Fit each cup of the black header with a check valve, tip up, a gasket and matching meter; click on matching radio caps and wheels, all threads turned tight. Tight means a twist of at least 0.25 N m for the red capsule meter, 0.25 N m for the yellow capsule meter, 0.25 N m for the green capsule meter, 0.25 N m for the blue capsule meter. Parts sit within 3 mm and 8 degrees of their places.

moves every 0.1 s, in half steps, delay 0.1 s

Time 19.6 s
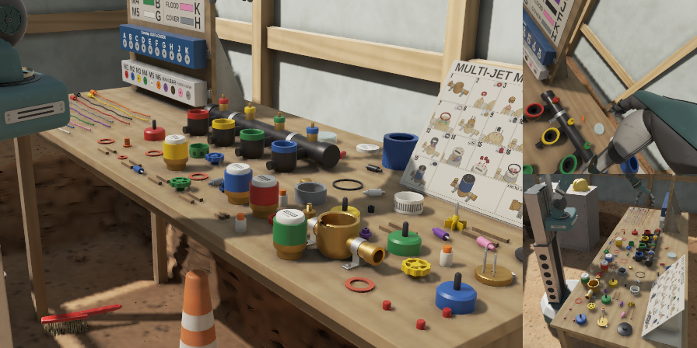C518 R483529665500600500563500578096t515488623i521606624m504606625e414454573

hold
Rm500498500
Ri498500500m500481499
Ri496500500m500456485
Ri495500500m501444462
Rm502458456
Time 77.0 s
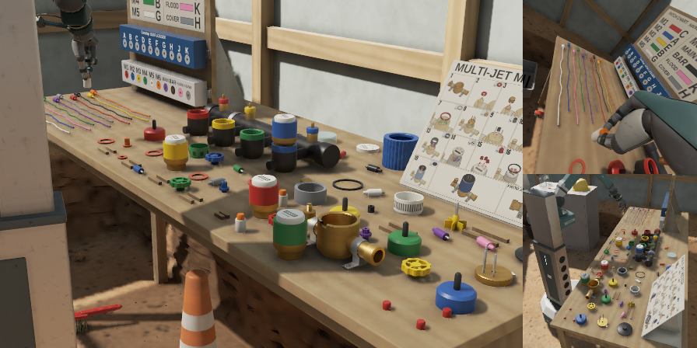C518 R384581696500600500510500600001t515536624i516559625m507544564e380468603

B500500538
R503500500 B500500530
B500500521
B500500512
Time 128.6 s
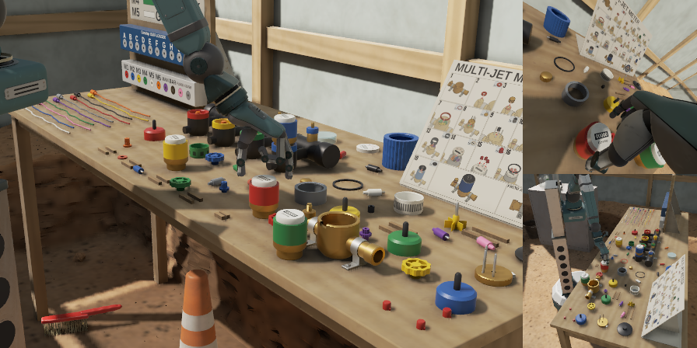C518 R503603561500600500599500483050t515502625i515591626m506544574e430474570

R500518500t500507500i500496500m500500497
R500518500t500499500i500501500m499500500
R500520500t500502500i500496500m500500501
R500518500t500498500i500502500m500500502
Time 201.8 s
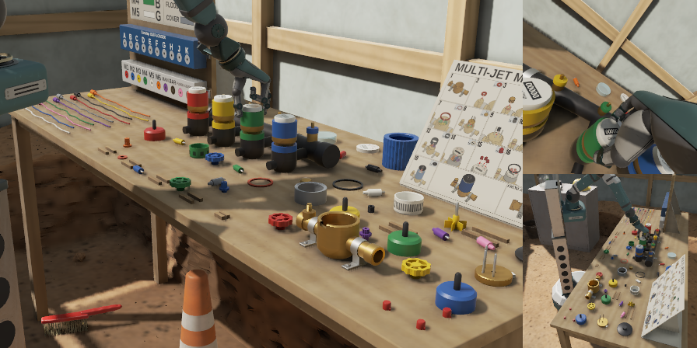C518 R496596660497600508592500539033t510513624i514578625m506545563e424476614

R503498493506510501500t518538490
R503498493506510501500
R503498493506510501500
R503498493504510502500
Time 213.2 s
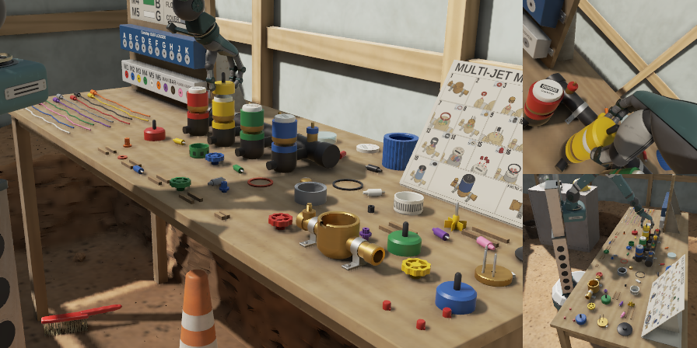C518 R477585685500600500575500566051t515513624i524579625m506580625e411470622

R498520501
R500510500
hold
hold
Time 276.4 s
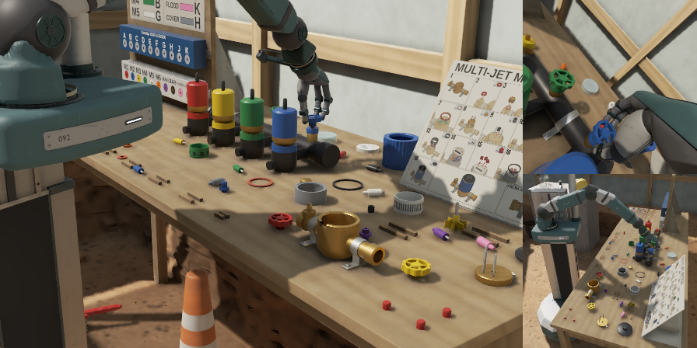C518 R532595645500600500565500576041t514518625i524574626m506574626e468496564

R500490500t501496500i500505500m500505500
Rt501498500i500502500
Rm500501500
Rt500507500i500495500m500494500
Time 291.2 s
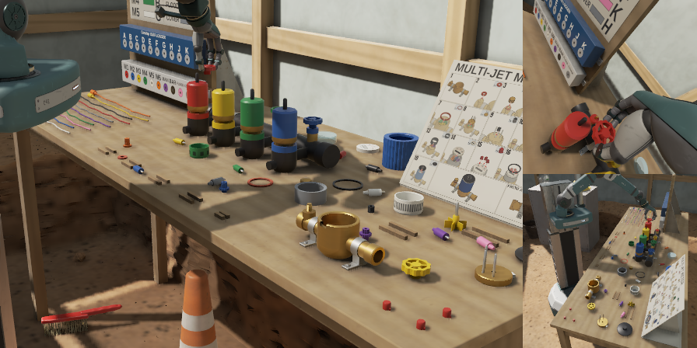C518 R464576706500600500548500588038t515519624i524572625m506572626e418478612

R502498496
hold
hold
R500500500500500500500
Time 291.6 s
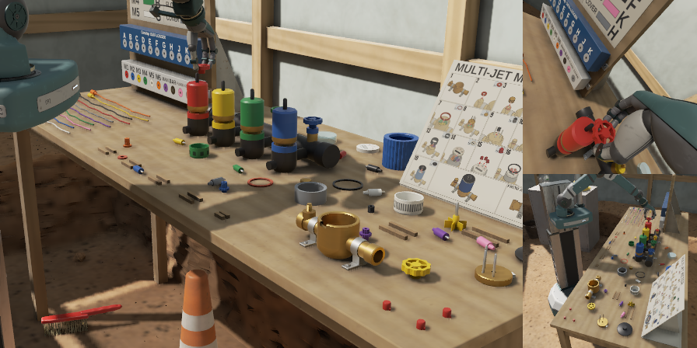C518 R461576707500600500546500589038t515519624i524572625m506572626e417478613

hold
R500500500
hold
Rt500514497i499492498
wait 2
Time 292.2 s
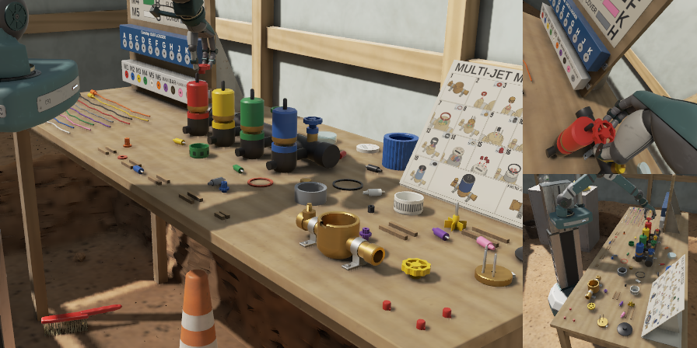C518 R462576707500600500546500589038t515519624i524572625m506572626e417478613

R505482506
R512468516
R530476538500502500500
R547502558
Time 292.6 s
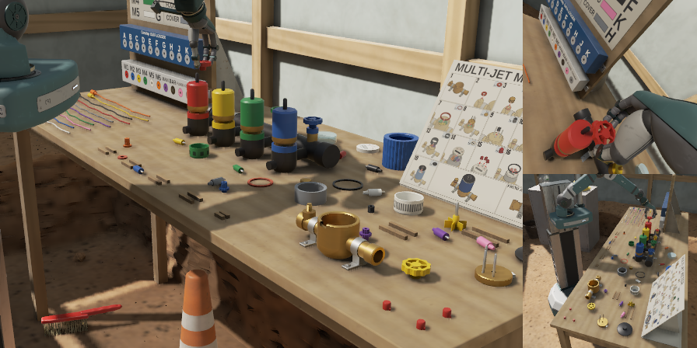C518 R463573709500600500546500589038t514519624i524571625m506572626e417478613

R554538567500502500500
R550564562
R533574543502502499500
R519572523
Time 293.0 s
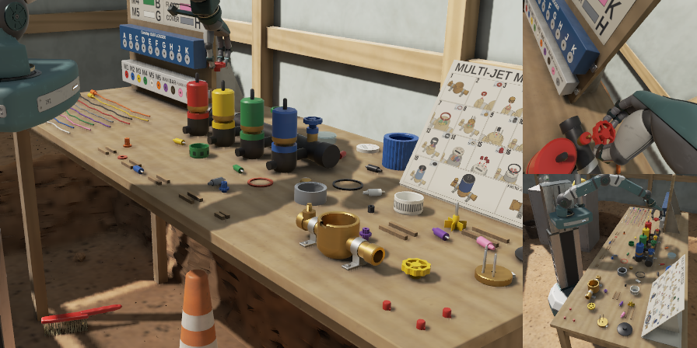C518 R472579721500600499547501588038t514519624i524571625m506572626e423495621

R507556510
R502538503
R500518500
hold
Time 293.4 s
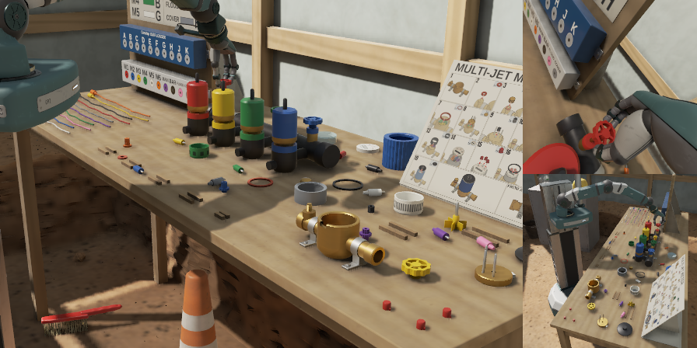C518 R475590724500600500548500588038t514519624i524571625m506572626e425507624

hold
hold
R500506500t502515498
R498512501
R497522500
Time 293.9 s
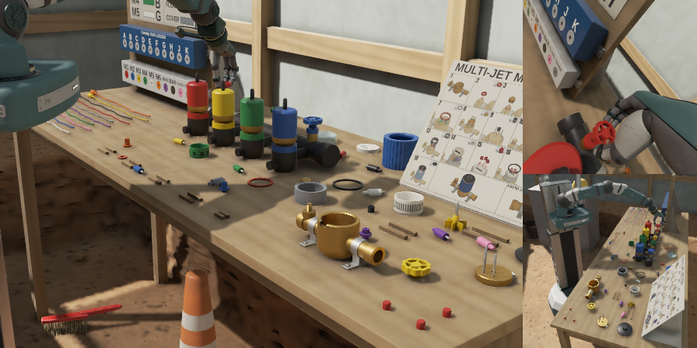C518 R475592724500600500548500588038t514519624i524571625m506572626e425507625

R497526500
R499522498
R500512500
hold
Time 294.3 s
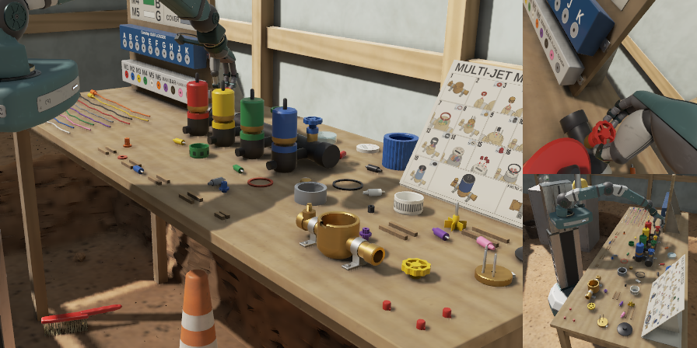C518 R475596724500600500548500588038t514519624i524572625m506571626e425510625

hold
hold
Rt501508499i500497500m500496499
R500496500t500501500i500499500m500499500
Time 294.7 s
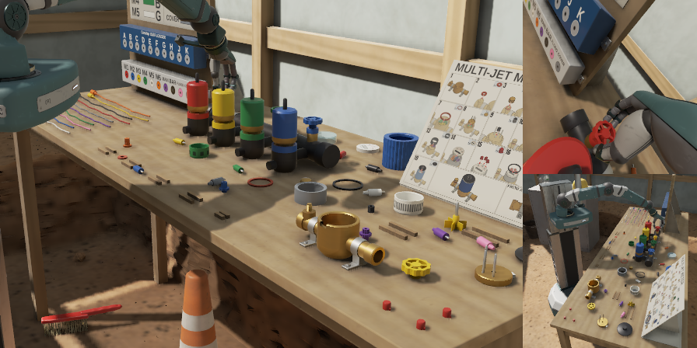C518 R475597724500600500548500588038t514519625i524572625m506571626e425510625

R500484500t500498500i500502500m500502500
R500474500t500496500i500504500m500504500
R499478498t500496500i500505500m500505500
Ri500503500
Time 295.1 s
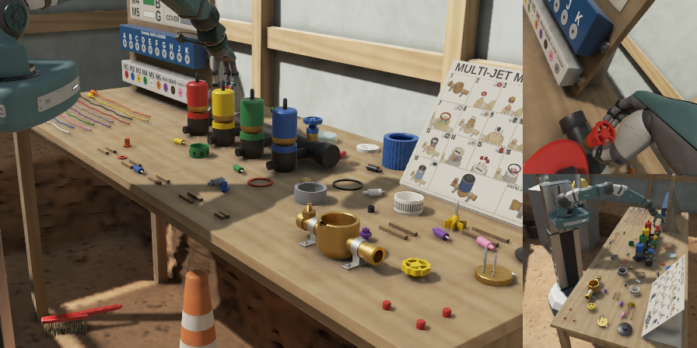C518 R475594724500600500548500588043t514516625i524574625m506574626e425509625

Rt501499500i500502500m500503500
Rt501501500
Rt501507500i500495500m500494500
Ri500495500m500494500
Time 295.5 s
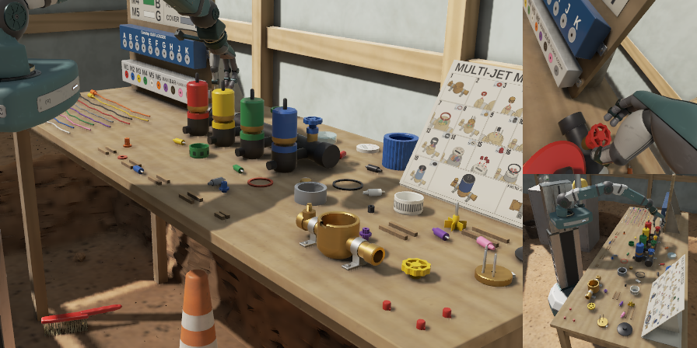C518 R475593724500600500548500588048t515514625i524577625m506578626e425508625

Rt500506500i500495500m500494500
Rt500505499i500495500m500494499
Rt500505500i500495500m500494500
Rt500504500i500495500m500494500
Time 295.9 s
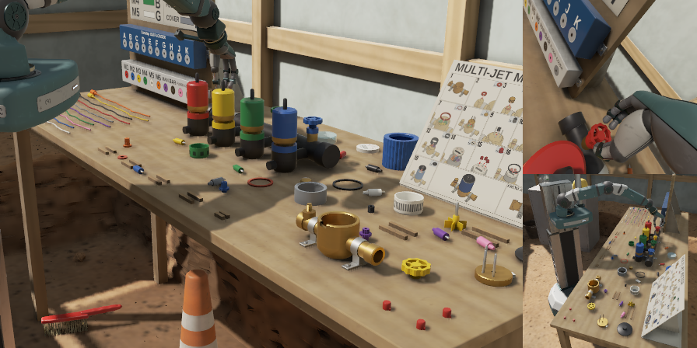C518 R475593724500600500548500588033t515522624i524570625m506570625e425508625

Rt500504500i500495500m500495500
Rt500505500i500495500m500494500
Rt500505500i500495500m500494500
Rt500505500i500495500m500495500
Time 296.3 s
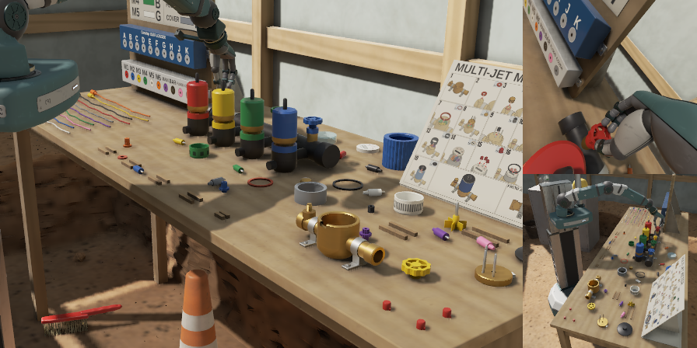C518 R475593724500600500548500588023t515526624i524565625m506564626e425508625

Rt500505500i500495500m500494500
Rt500505500i500495500m500494500
Rt500505500i500495500m500494500
Rt500505500i500495500m500494500
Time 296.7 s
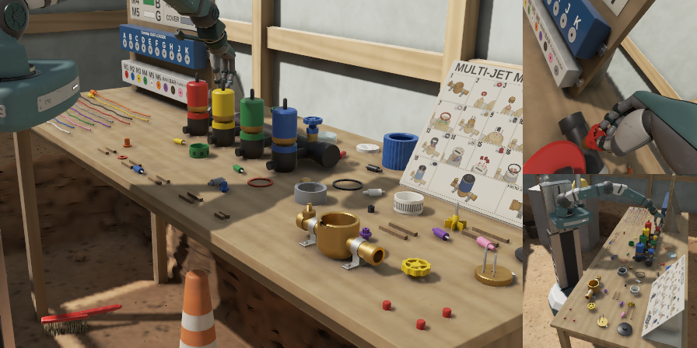C518 R475593724500600500548500588009t515533625i524558626m506556626e425508625

Rt500505500i500494500
Rt500505500i500494500
R500502500t500505500
R500510500t500505500
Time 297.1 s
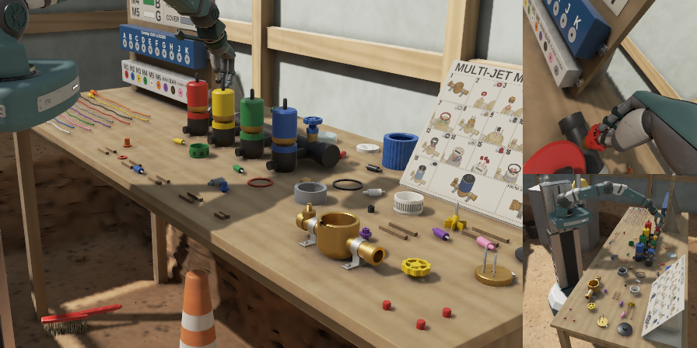C518 R475593724500600500548500588000t516538625i524552626m506551626e425508625

R500518500t500503499i499497499m500498499
R500522497t500506497i499496498m500497498
R500528497t500507497i499495498m500495498
R499532498
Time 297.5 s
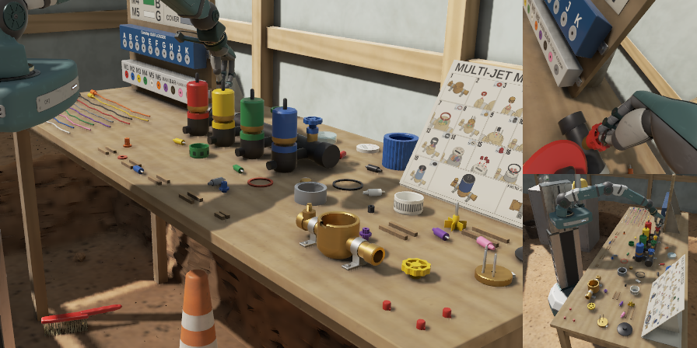C518 R475594724501600501548499588000t515540624i524549625m506548624e425509625

R499538498m500497500
hold
R499536498
R499522498
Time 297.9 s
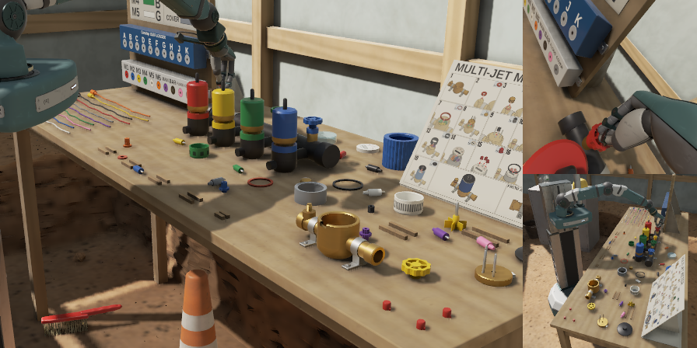C518 R475594724501600501548498588000t515539624i524548625m506547624e425510625

R499508498
R499504498
hold
R499504498
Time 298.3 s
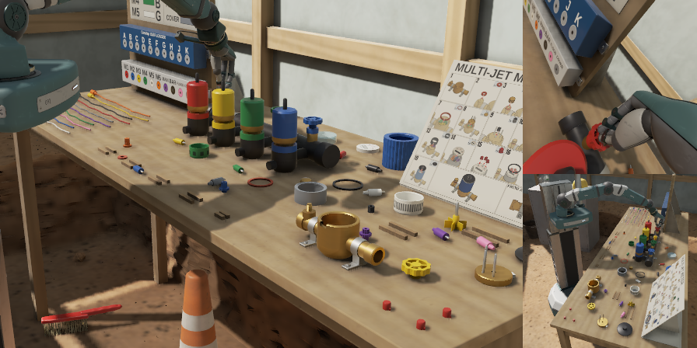C518 R475594724500600500548500588000t516540624i524548625m506547624e425509625

Rt500508498i499498499m500499499
R499500498m500500499
R499482498t500499500i500506501m500508501
R500456497t500482501i502521502m501518501
R503426493t500471500i501528501m501527501
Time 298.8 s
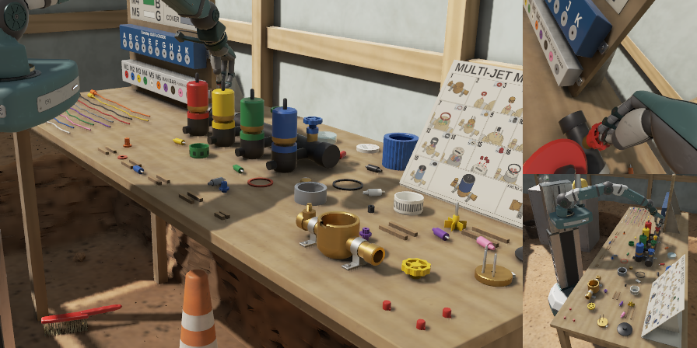C518 R475593724500600500548500588000t516541624i524550625m507550625e425508625

R508408480500502500500t500473500i500522500m500527500
R520410449500506500500i498517498
R532426418500512500500m499509500
R541458393498514501500
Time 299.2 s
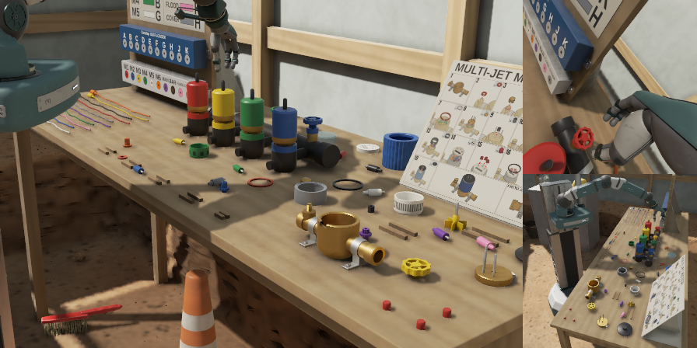C518 R476579721500600500549500587047t516515625i525576626m507577626e424494620

R548486382498516501500i500502500m500501500
R550504378498518501500
R551508376500518500500
R551508376500518500500
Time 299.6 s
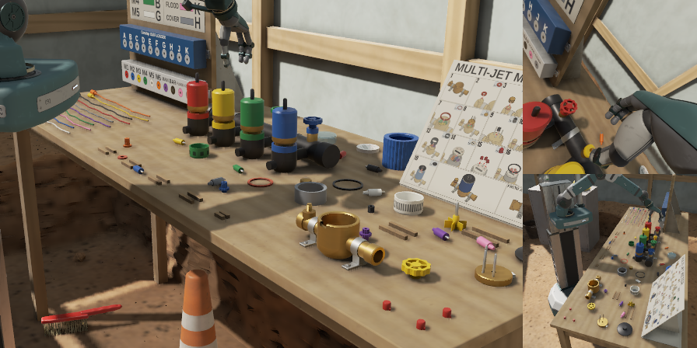C518 R485572697500600500559500581057t515511624i524583625m507582626e425478608

R551508376498520501500
R551510376498520501500
R550510375498520501500
R552508374498522501500
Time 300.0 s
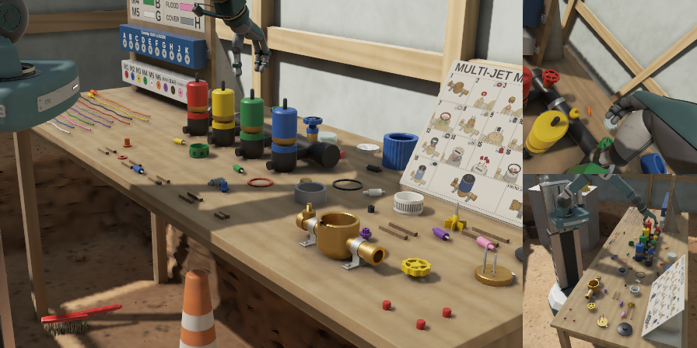C518 R495573672500600501570499572057t515511624i524583625m507582625e428470596

R551508376500522500500
R551508376500522500500
R550510375498524501500
R552508374498524501500
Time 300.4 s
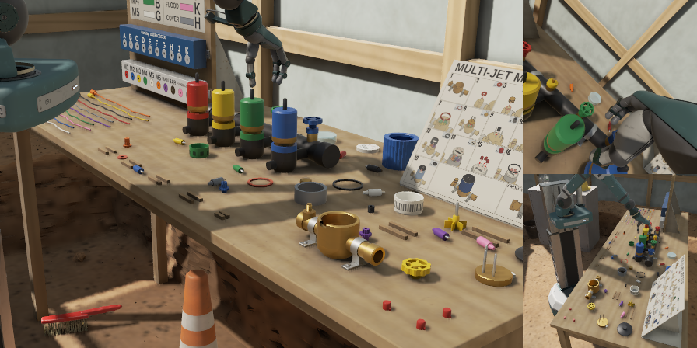C518 R505575647500600501580499560057t515511624i524583625m507582625e431465586

R552508374500524500500
R552508374499524498500
R551508372500526500500
R551510372500526500500
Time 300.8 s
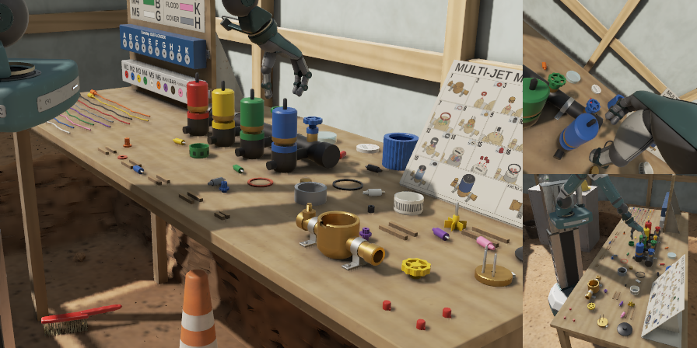C518 R515577622500600500589500545057t515511624i524583625m507582625e434463577

R551508372500526500500
R552508374498524501500
R552508374498524501500
R551510372499524498500
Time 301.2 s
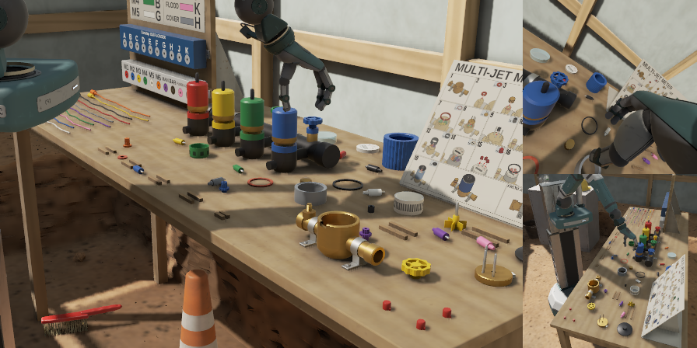C518 R525579597500600500596500527057t515511624i524583625m507582625e438464568

R548508372499524498500
R549508373499524498500
R549508373500524500500
R547510374500524500500
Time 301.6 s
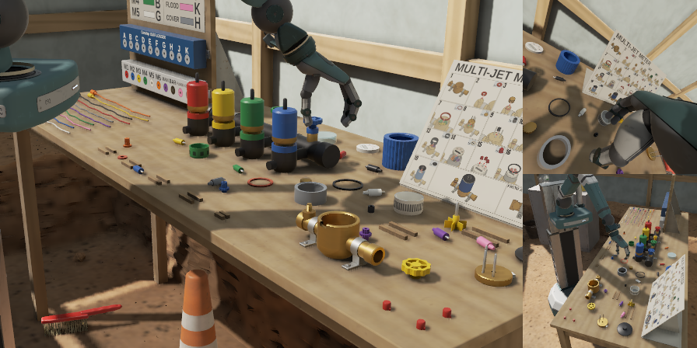C518 R535580572500600500599500510057t515511624i524583625m507582625e443467558

R547508374500522500500
R547508374499522498500
R547508374499520498500
R549508373499520498500
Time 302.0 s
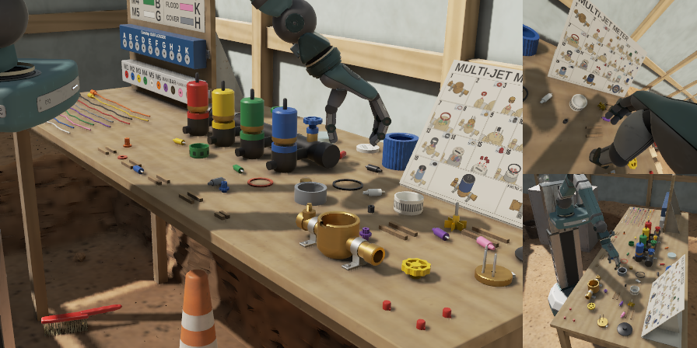C518 R545582547500600500600500494057t515511624i524583625m507582625e449473549

R547508374500520500500
R547510374500518500500
R546512376499518498500
R544524380499516498500
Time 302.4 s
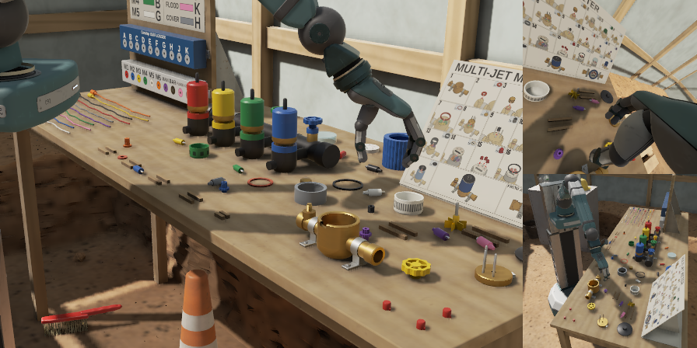C518 R555584522499600500598501480057t515511624i524583625m507582625e455482538

R542540388499514498500
R532558418499510498500
R520568449499506498500
R508558474
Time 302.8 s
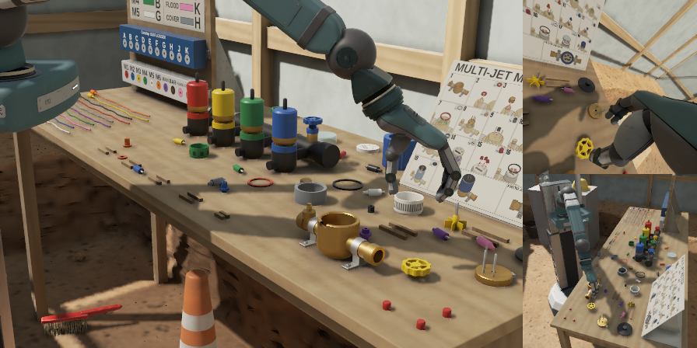C518 R563592500499600500595501470057t515511624i524583625m507582625e461497528

R503540490
R500520497
hold
hold
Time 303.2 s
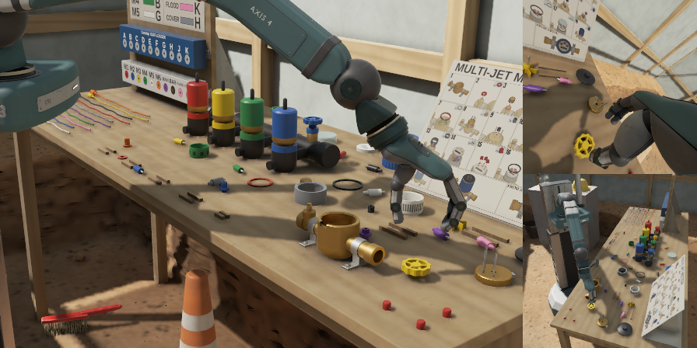C518 R565601497500600500595500469057t515511624i524583625m507582625e463505526

hold
R497518500500502500500
R497538500
R497558500
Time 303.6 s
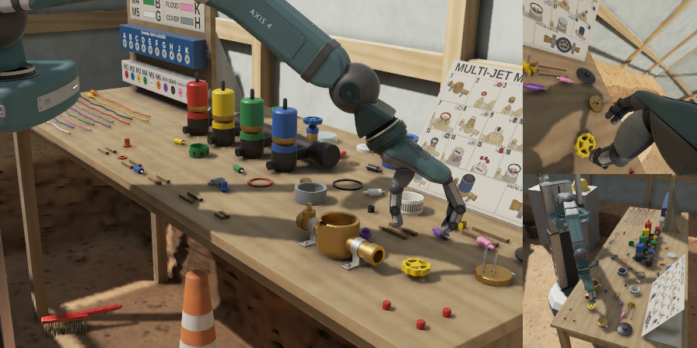C518 R564603497500600500595500468057t515511624i524583625m507582625e463506526

R497566500
R497564500500500500500
R499550498
R500534500
